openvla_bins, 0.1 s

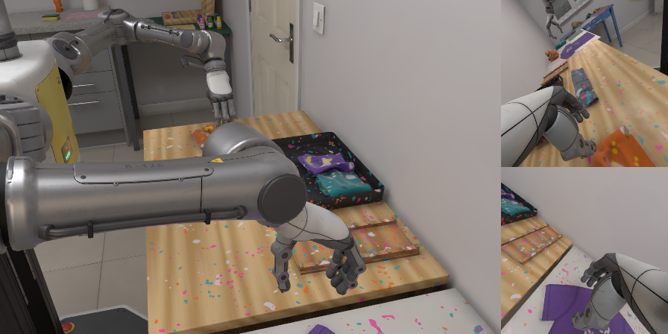R 84 157 620, -4 87 48, 97 -7 21, 59, tips 12 13 134, 25 88 135, 7 88 135, -11 89 131. L -100 -142 1343, 1 84 54, -33 -50 80, 43, tips 14 -21 134, 25 -80 136, 7 -81 135, -11 -81 132. Base. Camera 1427, -4 -87 -49

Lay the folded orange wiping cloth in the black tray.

128 128 128 128 128 128 145 128 128 128 128 128 128 128 128 128 128 128 128 124 132 133 127 127 128 105 128 128 128 128 128 128 128 129 128 128 129 128 128 128 128
